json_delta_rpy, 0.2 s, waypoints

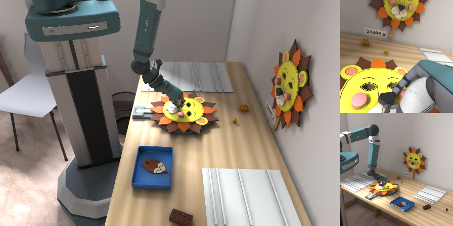R 242 388 69, -21 31 -93, 83 56 0, 15, tips 16 25 124, 15 65 126, 7 45 63. Base. Camera 1037 86 695, -74 25 -62, 32 95 0

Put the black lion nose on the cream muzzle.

{"arm": {"position": {"x": 0.7, "y": -1.0, "z": -3.0}, "rotation": {"roll": 2.7, "pitch": -1.0, "yaw": -0.5}, "grip": 0.00, "thumb": {"thumb_x": 0.7, "thumb_y": 6.4, "thumb_z": -1.2}, "index": {"index_x": 1.6, "index_y": -7.4, "index_z": -2.1}, "middle": {"middle_x": 0.0, "middle_y": 0.1, "middle_z": 0.3}}}
